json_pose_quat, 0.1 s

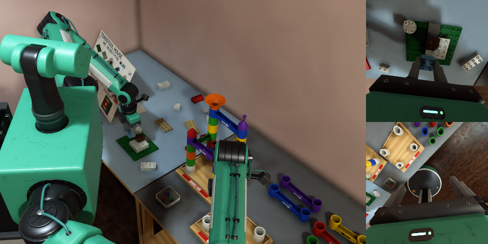R 485 -129 368, 0 0 -100, 0 -100 0, 110. L 206 515 84, 0 0 -100, 50 -87 0, 30. Base. Camera 308 -762 1234, 7 75 -65, 100 -8 2
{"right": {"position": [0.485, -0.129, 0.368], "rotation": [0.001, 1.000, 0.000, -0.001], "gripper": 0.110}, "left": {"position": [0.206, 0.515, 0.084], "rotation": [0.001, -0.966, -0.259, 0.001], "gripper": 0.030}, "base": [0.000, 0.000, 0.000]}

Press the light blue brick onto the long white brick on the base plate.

{"right": {"position": [0.484, -0.130, 0.368], "rotation": [0.000, 1.000, 0.000, -0.001]}, "left": {"position": [0.212, 0.509, 0.074], "rotation": [0.001, -0.959, -0.283, 0.002], "gripper": 0.019}}
